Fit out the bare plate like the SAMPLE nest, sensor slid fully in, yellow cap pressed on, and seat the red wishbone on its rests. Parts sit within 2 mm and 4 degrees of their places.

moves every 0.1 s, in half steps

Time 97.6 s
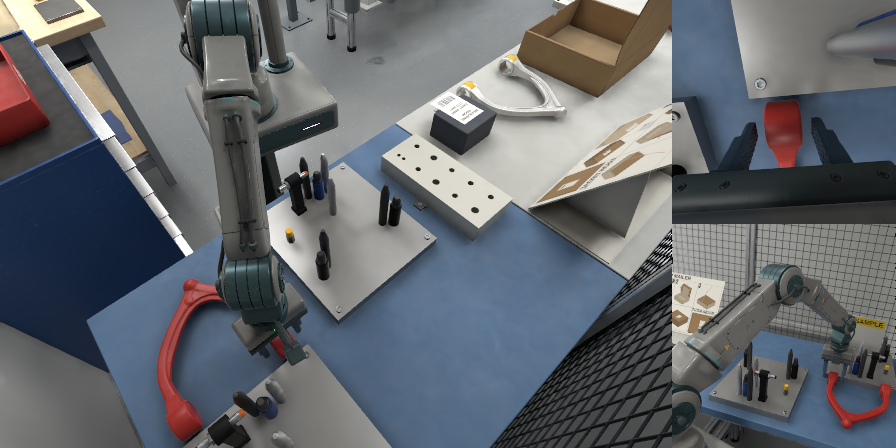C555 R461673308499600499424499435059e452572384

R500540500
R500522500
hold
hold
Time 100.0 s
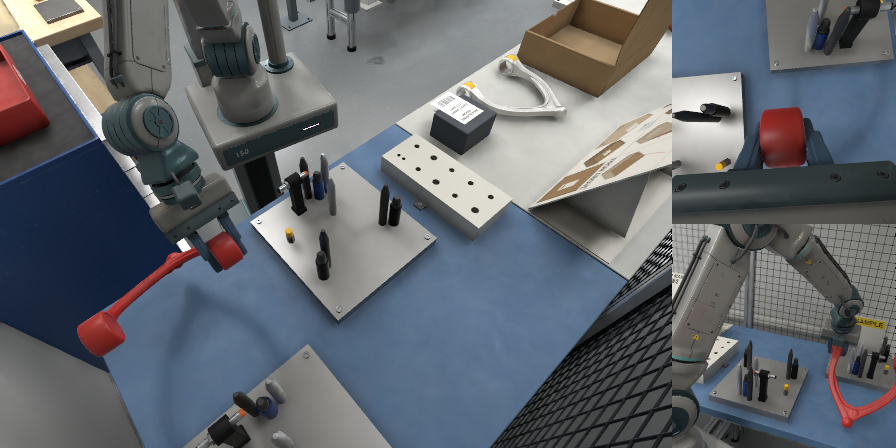C555 R445630328531588465424501436036e428534422

R497408518493500502500
R525402523
R544412539
R560430555
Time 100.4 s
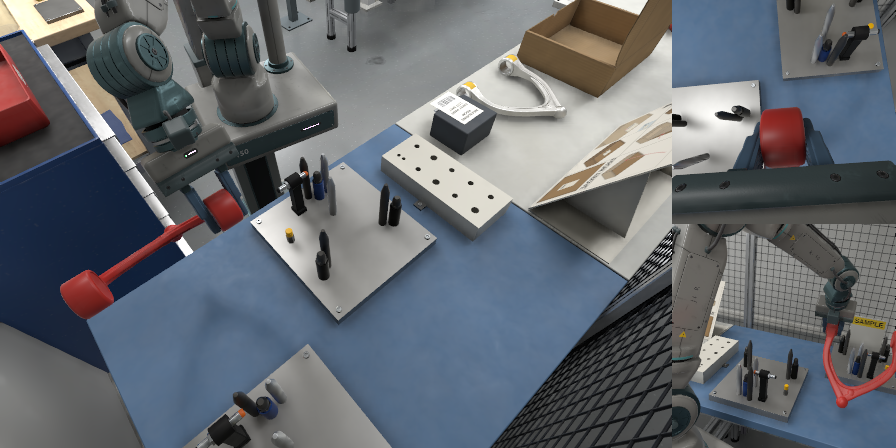C555 R452611334531588464423501436036e429529435

R570446562
R576456566
R573460567
R573460567
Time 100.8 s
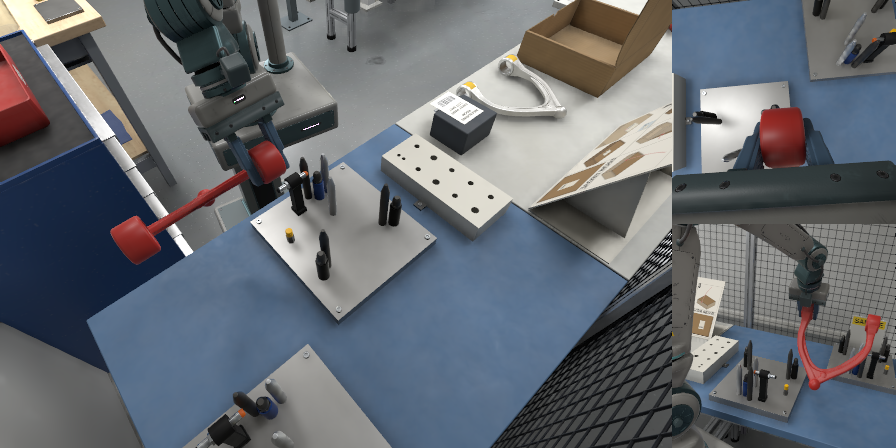C555 R466604346531588464423501436036e431526450

R575460568
R575460568
R575460568
R573458567498498506500
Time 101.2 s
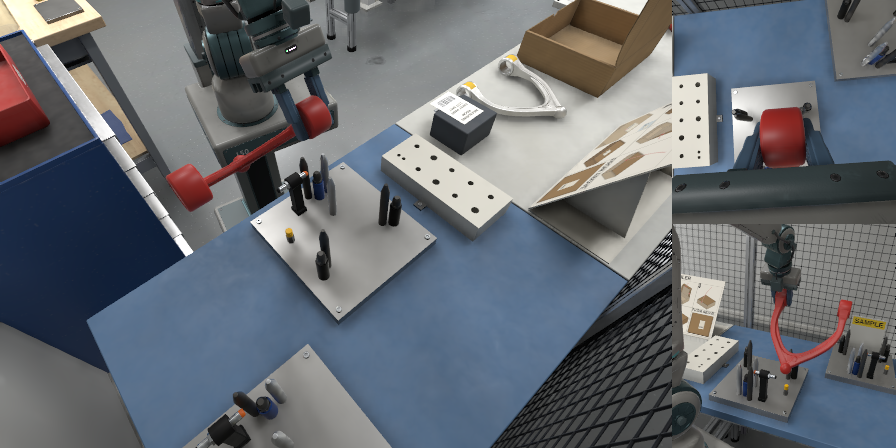C555 R485595362531588464423501436036e430525460

R573458567
R573460567
R573462567
R570472564
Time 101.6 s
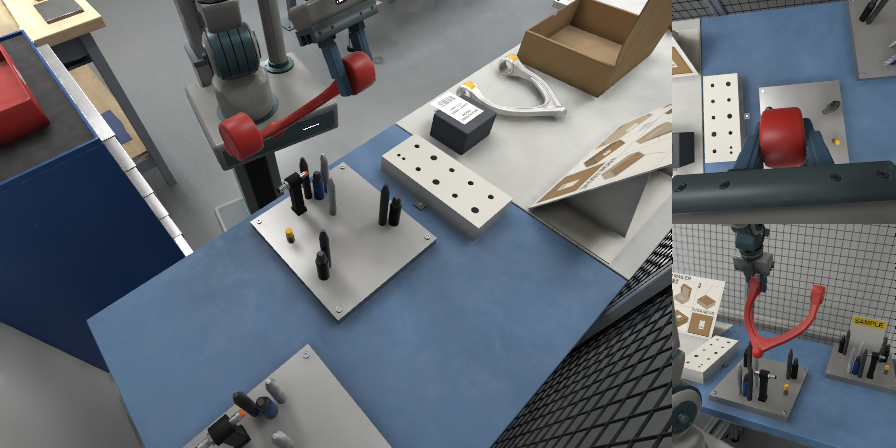C555 R499589375531588464423501436036e429525466

R563488558
R541512540
R518530519
R501524504
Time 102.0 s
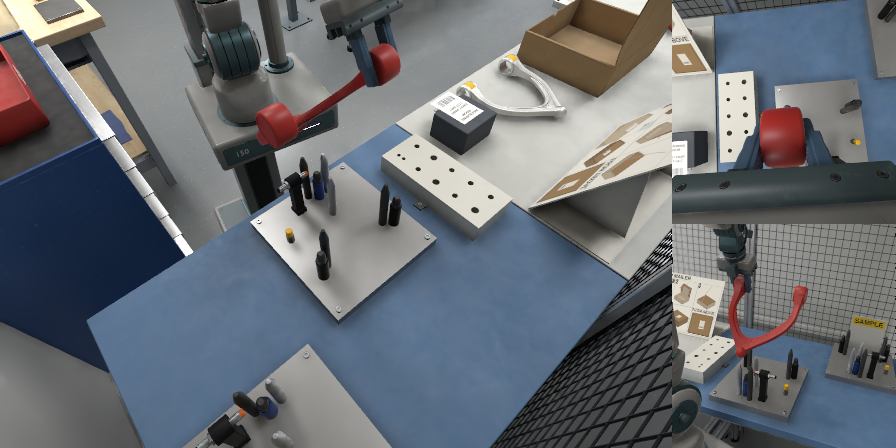C555 R509592384532588464424502435036e430525467

hold
hold
R495494503498500508500
R496494501498500508500
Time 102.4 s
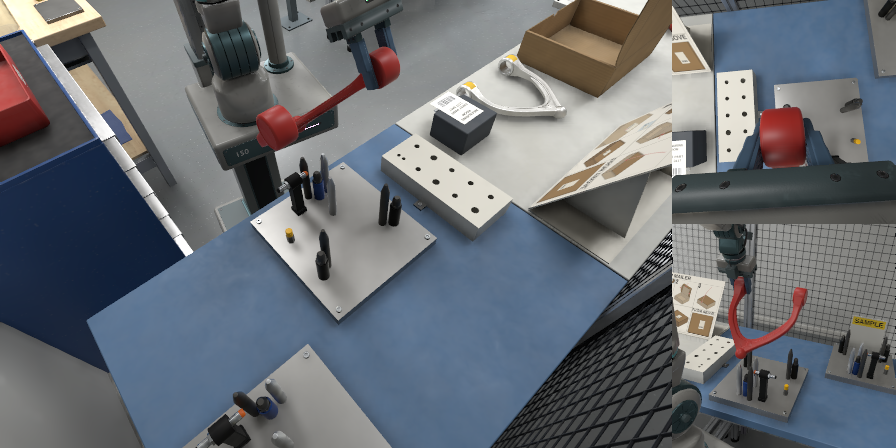C555 R509592384531588465424501435036e430525466

R496494501497500510500
hold
hold
hold
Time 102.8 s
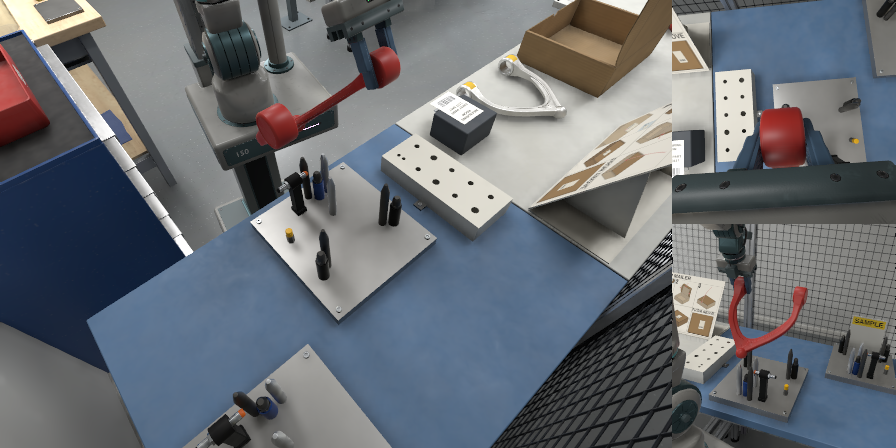C555 R509592384530588464424500435036e430525466

hold
R494496500
R493496502
hold
hold
